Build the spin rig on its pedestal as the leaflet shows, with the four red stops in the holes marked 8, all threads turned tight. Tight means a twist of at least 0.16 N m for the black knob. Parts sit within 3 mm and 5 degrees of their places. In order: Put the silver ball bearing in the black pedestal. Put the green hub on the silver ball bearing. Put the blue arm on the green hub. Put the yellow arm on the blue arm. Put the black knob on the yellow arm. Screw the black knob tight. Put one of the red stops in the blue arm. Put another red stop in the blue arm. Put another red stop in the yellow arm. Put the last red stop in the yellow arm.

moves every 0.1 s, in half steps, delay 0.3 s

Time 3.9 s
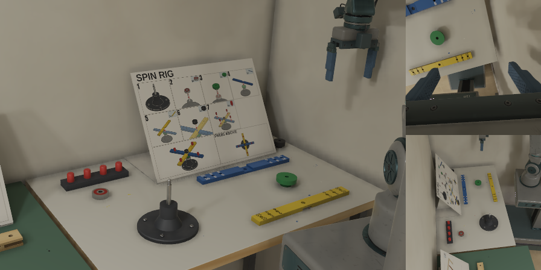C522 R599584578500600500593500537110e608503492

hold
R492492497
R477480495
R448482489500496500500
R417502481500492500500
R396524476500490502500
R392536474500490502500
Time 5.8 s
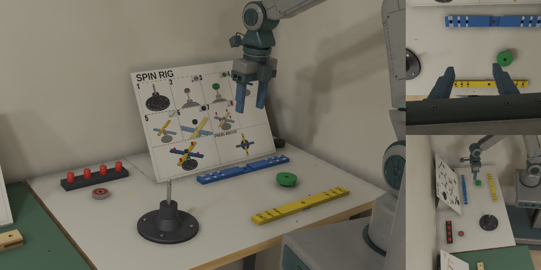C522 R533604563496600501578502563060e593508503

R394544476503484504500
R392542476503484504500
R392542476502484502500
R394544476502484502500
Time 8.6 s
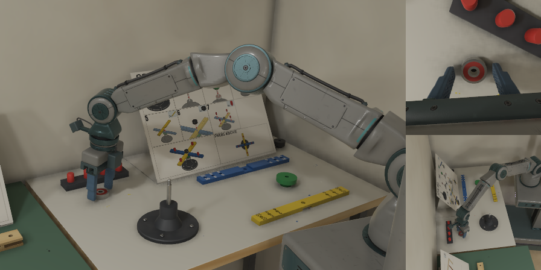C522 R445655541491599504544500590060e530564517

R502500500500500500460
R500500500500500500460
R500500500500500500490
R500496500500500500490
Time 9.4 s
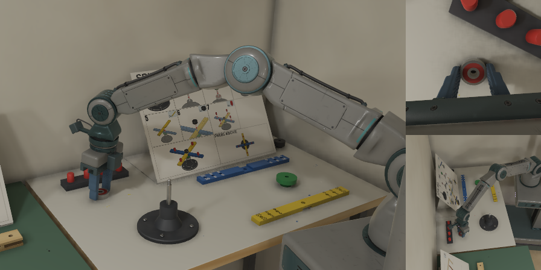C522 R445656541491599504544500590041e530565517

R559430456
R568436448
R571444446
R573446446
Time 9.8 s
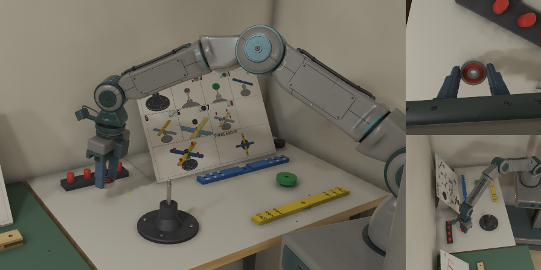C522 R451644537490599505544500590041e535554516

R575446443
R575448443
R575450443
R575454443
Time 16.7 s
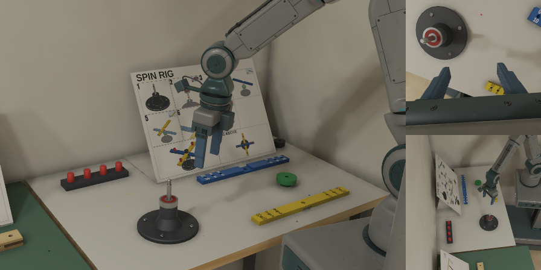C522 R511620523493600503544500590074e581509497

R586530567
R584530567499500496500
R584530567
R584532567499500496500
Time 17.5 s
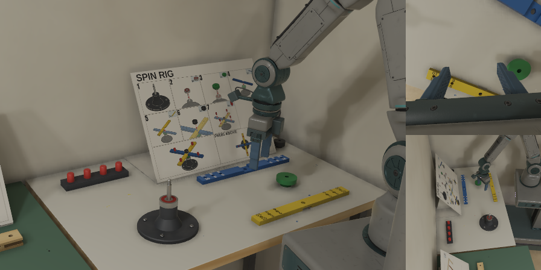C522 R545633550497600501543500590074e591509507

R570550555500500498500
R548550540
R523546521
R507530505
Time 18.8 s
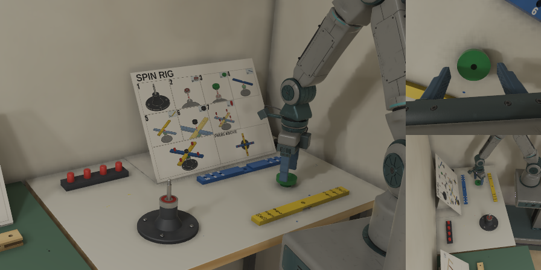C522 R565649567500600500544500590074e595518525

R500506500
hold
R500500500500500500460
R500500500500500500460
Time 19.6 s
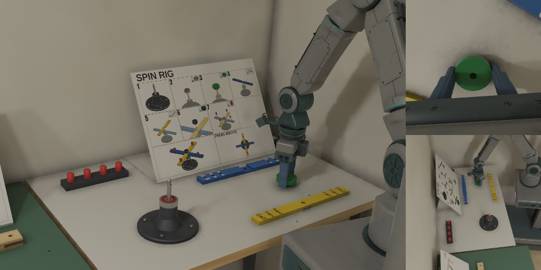C522 R565654568500600500544500590054e593521528

R482452484500498500500
R457442468500496500500
R437442450500494500500
R423450440500494498500
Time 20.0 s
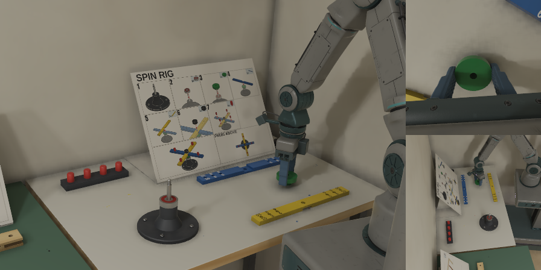C522 R565652567500600500544500590053e594520527

R419458438500492500500
R417464437498490500500
R416466435498490500500
R416468435500492500500
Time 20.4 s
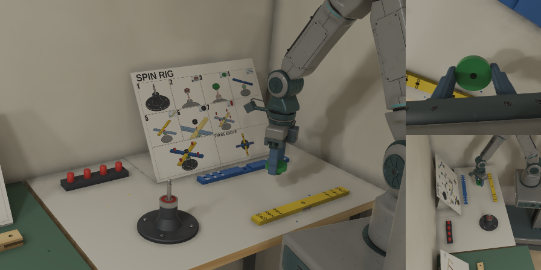C522 R554641558500600501540499591053e591514516

R417468437500492500500
R416466435500490500500
R416466435500490500500
R416468435500490502500
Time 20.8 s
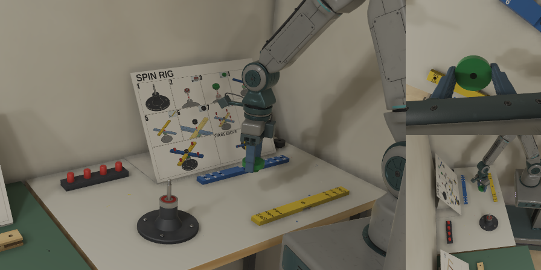C522 R537634545500600500535500594053e586511509

R416468435498492502500
R417468437498492500500
R416468435500490500500e467510496
R416470435500490500500e465512497
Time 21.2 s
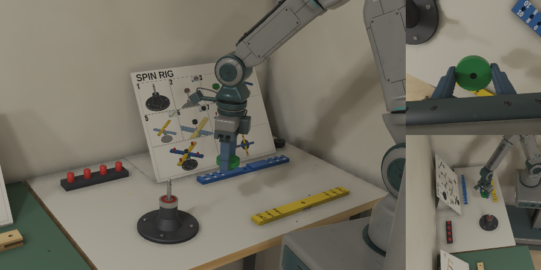C522 R520627532500600501528499596053e581511503

R416474435500492500500
R417484437500494500500
R432500447
R457518468500498502500
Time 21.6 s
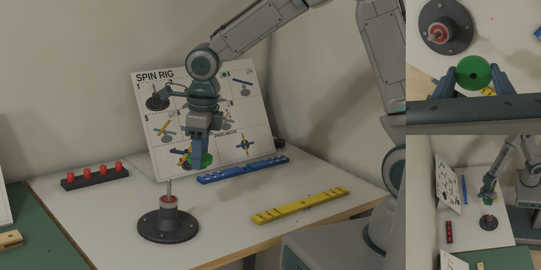C522 R503621519500600500522500598053e575512502

R480524487
R494514497
hold
hold
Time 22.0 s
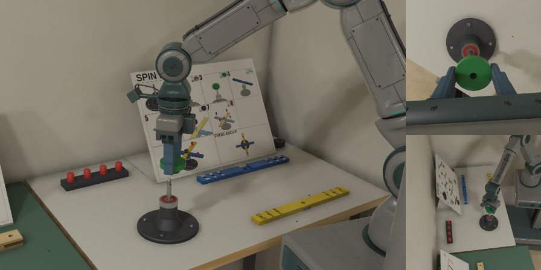C522 R489620508501600500519499598053e565516501

hold
hold
R500504500
R500508500
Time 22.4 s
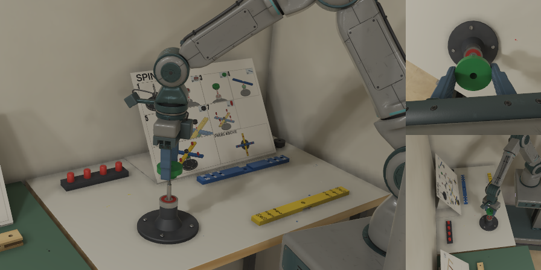C522 R488622508500600500519500598053e564517501

R500510500
R500510500
R500512500
R500512500
R502512500
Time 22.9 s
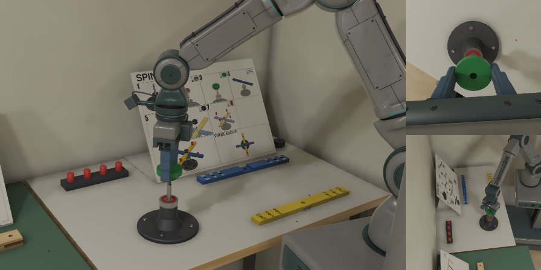C522 R488623508500600500519500598053e564518502

R502510500
R500512500
R500512500
R500512500
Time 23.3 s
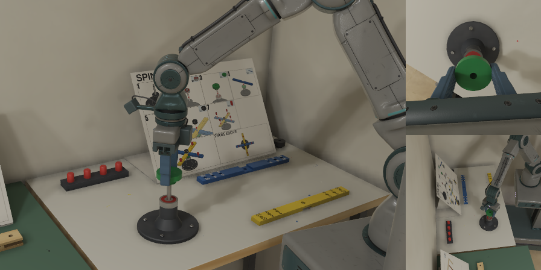C522 R488626508500600500519500598053e563518502

R500510500
R500510500
R500512500
R500512500
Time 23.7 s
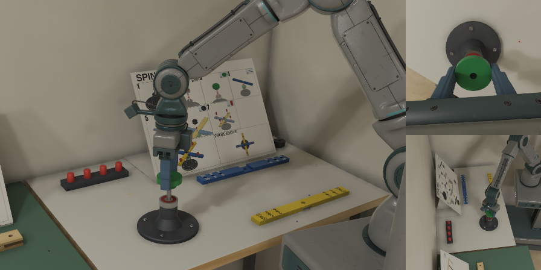C522 R488628508500600500519500598053e562519503

R500512500
R500512500
R500512500
R500512500
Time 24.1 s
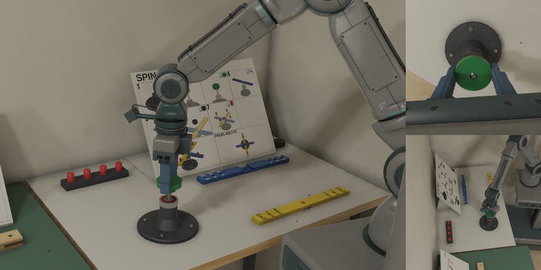C522 R488631508500600500519500598053e560520503

R500510500
R500510500
R500510500
R500512500
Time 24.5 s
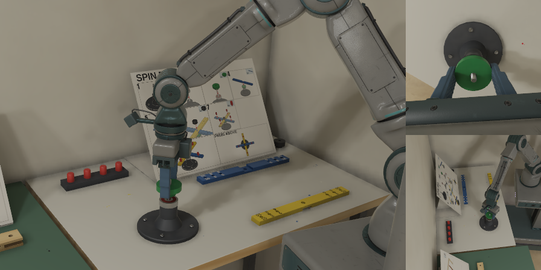C522 R488633508500600500519500598053e559521504

R500512500
R500512500
R500510500
R500510500
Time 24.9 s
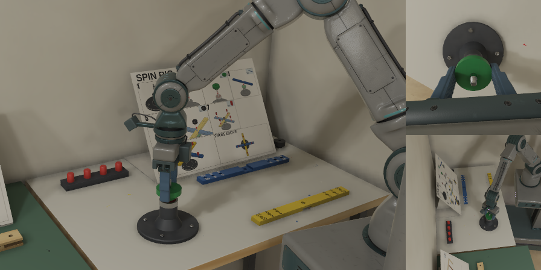C522 R488636508500600500519500598053e558522504

R500500500
hold
hold
hold
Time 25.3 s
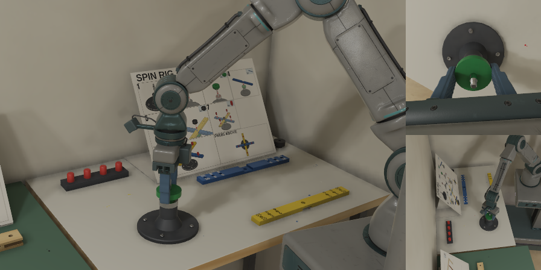C522 R488636508500600500519500598053e558522504

hold
hold
R500500500500500500519
hold
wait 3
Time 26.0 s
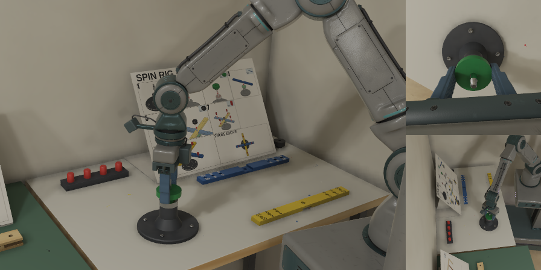C522 R488636508500600500519500598061e558522504

R502484500
R502460502500498500500
R510434517500494500500
R523420537500488500500
R539436563500480500500
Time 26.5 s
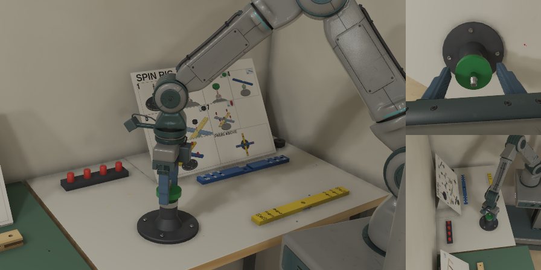C522 R488634508500600500519500598072e558522504

R552468584498474498500
R560504597500470498500
R560524601500470498474
R560532599500470500500
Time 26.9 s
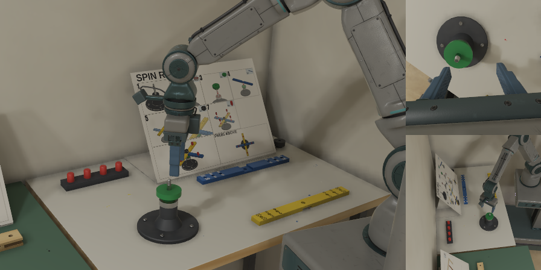C522 R494621516499600500509500600072e567516504

R560536599500470500500
R560538599500470500500
R560538597500470500500
R558538597500470500500
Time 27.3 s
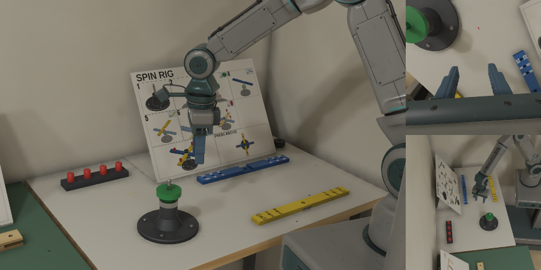C522 R506626537500600500487500599046e574517512

R560538597502470500500
R560538597502470500500
R558540597500470500500
R555548591500474498500
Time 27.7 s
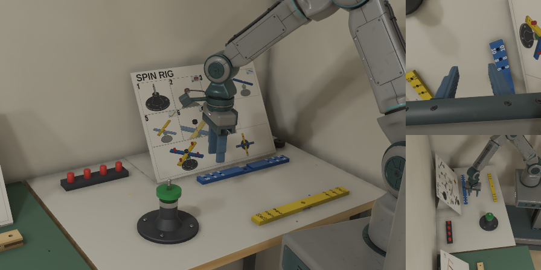C522 R518633556500600499467501594046e580521522

R552556586502478498500
R537556562502486500500
R521552535
R506534511500498500500
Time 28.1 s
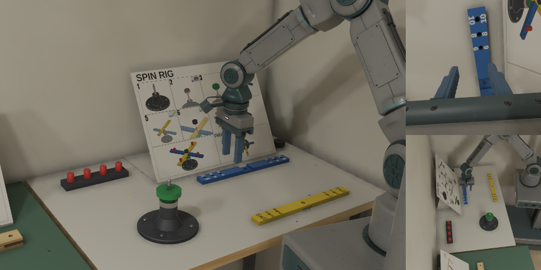C522 R529642576500600499449501586046e586528534

R500514502
hold
hold
R500500500
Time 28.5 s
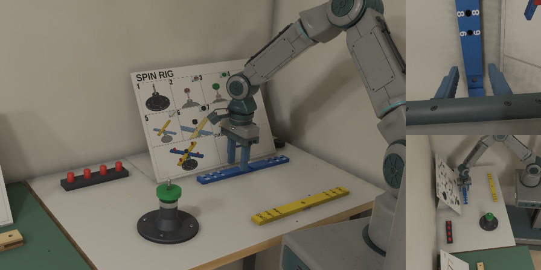C522 R533651582500600500445501583046e587535542

R500504500
R500510500
R500518498
R500520498
R500518500
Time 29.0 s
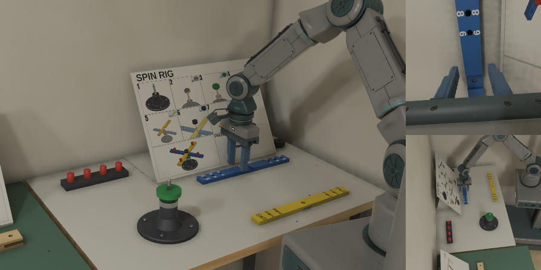C522 R533651582500600500445500583046e586535542

R500510500
hold
hold
R500500500500500502460
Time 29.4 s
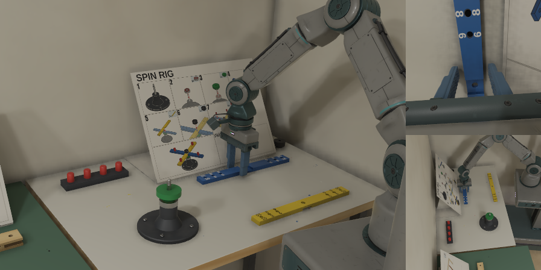C522 R533655582500600500445500583046e585537543

R500500500500500502460
R500500500500500500465
hold
R498494498
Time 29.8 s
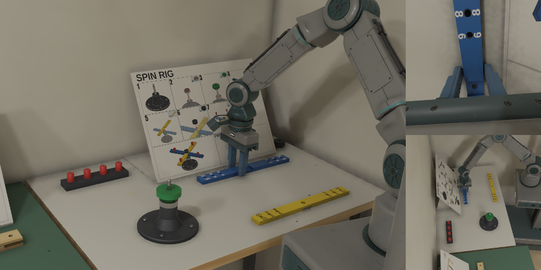C522 R533656582500600500445500583029e585537543

R497474494
R490452483
R474438457
R456436431
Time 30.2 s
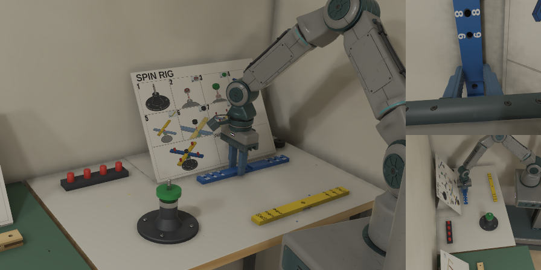C522 R533655582500600500445500583029e586537543

R444444415e483460452
R441452409
R441460407
R439460405
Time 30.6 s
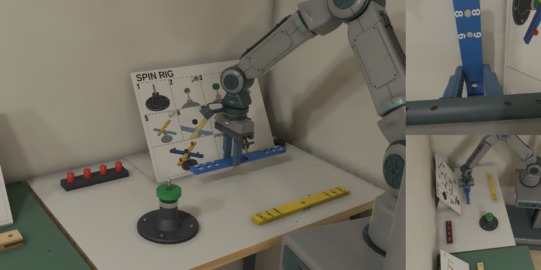C522 R526643572500600500445500583029e585530536

R438462403
R439464405
R439464405
R439464405500498500500
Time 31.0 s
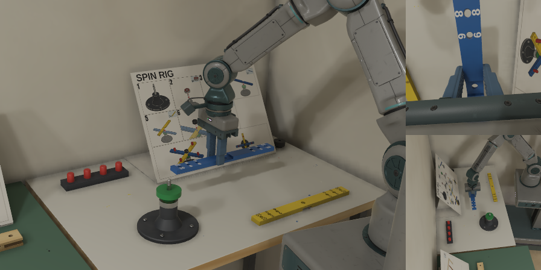C522 R514635553500600500445500583029e580523527

R439462405
R439462405
R439464405
R439468405
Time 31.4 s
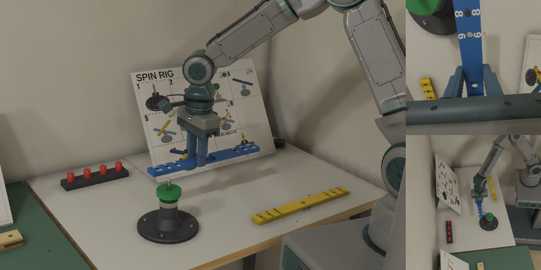C522 R502628534500600500444500583029e574520518

R439474405
R444488415
R462510441
R480524468
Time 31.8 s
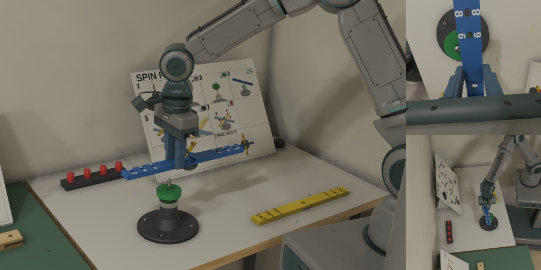C522 R489621515500600500444500583029e568519510

R492518489
hold
hold
hold
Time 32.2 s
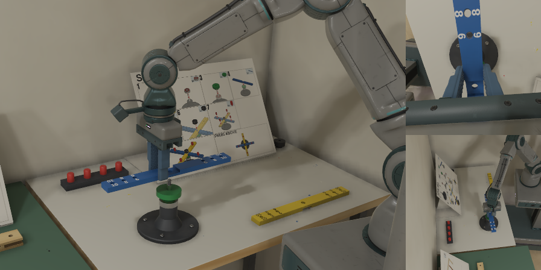C522 R482623504501600500444500583029e561521507

hold
R502500500
R502504500500498502500
R502508502
R500512502
R500512500
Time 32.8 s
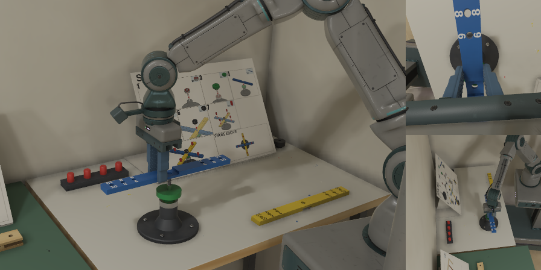C522 R482623503500600500444500583029e560522507

R500512498
R502510500
R502510502
R500510502
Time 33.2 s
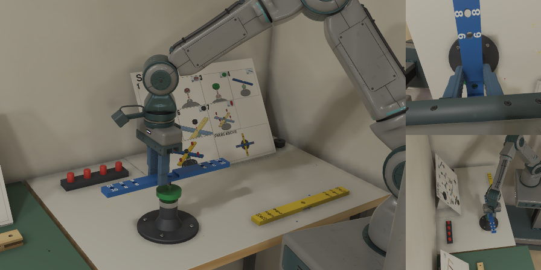C522 R482625504500600500444500583029e560522507

R500512500
R500512500
R500512500
R500510500
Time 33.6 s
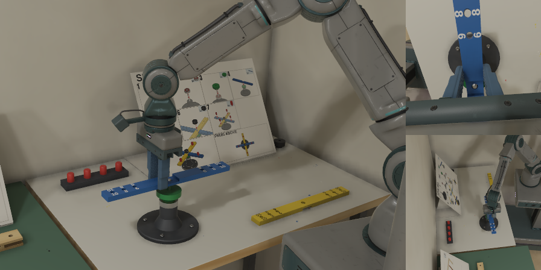C522 R483628504500600500443500582029e559523507

R500510500
R500510500
R502512500
R500508500
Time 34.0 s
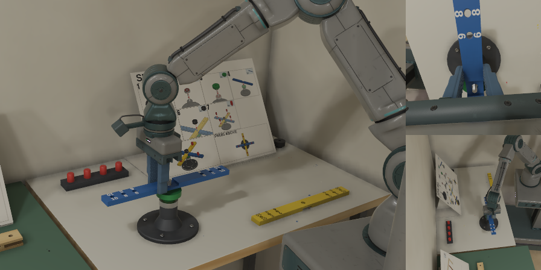C522 R482630504499600500443500583029e558524508

R500500500
hold
hold
hold
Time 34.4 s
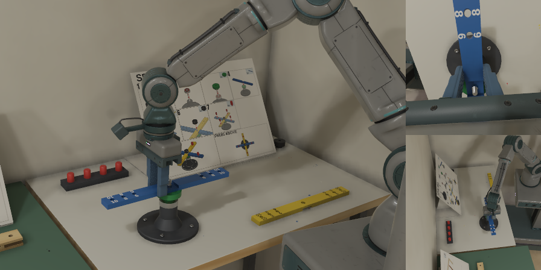C522 R482632503500600500443500583029e557525508

hold
hold
R500500500500500500517
hold
hold
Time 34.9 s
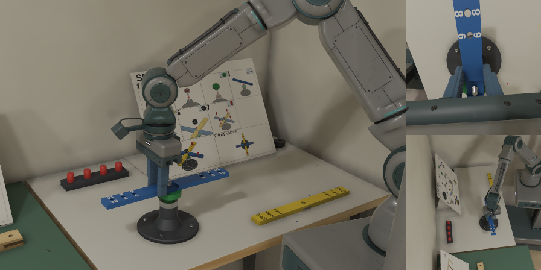C522 R482632503500600500444500583029e557525508

hold
R502498500
R502484500
R504466501
R521448507
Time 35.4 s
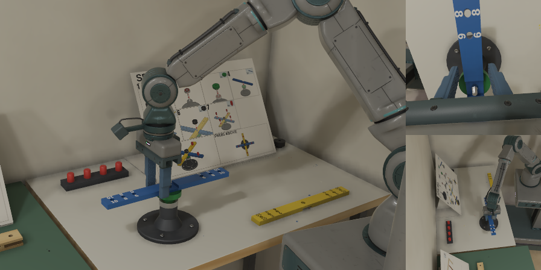C522 R482632504500600500444500583046e557525508

R549440518
R578454528
R595478533
R604502536
